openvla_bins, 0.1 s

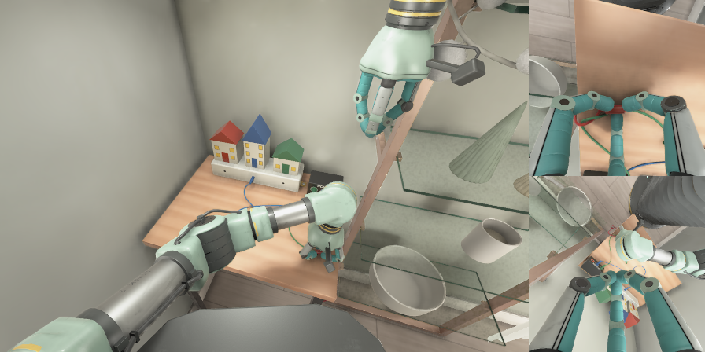R 187 -86 391, 1 73 68, -100 3 -2, 0, tips 0 -8 147, 7 3 147, -6 3 147. L 157 224 651, 0 71 70, -92 28 -28, 15, tips 0 17 132, 13 -6 132, -13 -7 134. Base. Head -2 43. Camera 612, 0 -73 -68

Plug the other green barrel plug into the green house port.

128 128 128 128 128 128 1 128 128 128 128 128 128 128 128 128 128 128 128 128 128 128 0 128 128 128 128 128 128 128 128 128 128 128 128 128 128
